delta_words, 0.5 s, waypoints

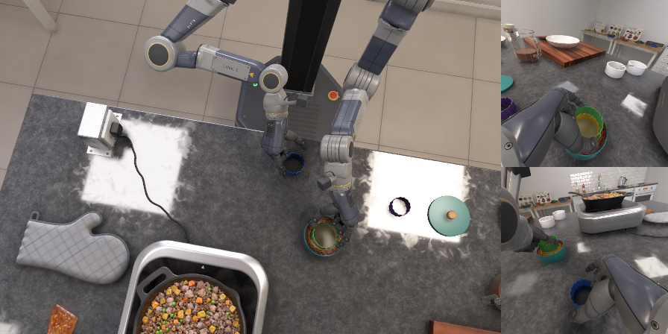R 125 1193 335, 56 74 -38, -56 0 -83, 58, tips 15 -3 125, 15 97 126, 7 44 74, -10 41 66, -22 39 60. L 205 1171 129, -43 73 -52, -77 0 64, 44, tips 15 -7 124, 15 -87 126, 6 -45 63, -10 -42 56, -22 -42 51. Base. Camera 1243, 0 97 26, 100 0 0

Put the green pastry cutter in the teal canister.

R down 12 cw 1 close 1t500501500i501500500m500500499r500500500l500500500 L right 1 down 13 tipaway 0 close 15t500486500i501513500m500500500r500501501l500500500 B500500500
